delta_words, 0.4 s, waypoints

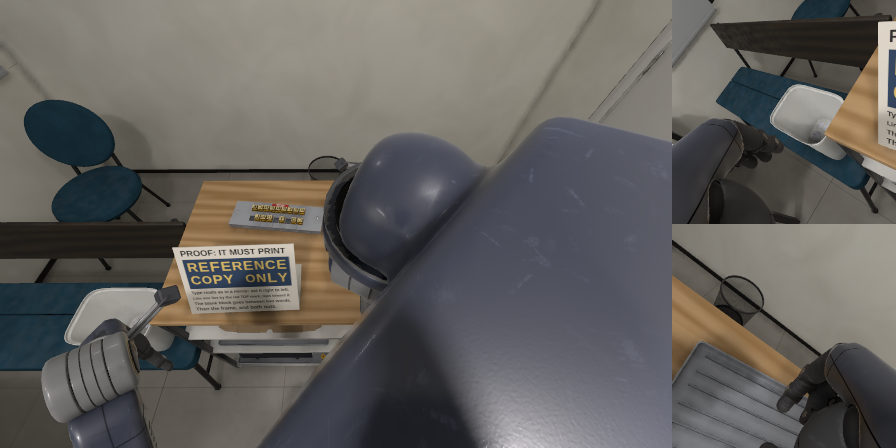R 96 617 578, -1 100 -3, -1 3 100, 16, tips 15 25 125, 15 69 126, 7 44 74, -10 40 66, -21 39 59. L -353 541 108, 0 100 0, 88 0 -47, 96, tips 15 12 123, 21 -106 124, 4 -106 125, -13 -107 122, -28 -104 102. Base. Head -62 54. Camera 771, 0 81 59, 100 0 0

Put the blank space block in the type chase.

R right 91 down 24 away 9 tipaway 1 ccw 2 close 1t500500500i500500500m500499500r500500500l500500500 L right 0 tipaway 0 B500500500 E501500
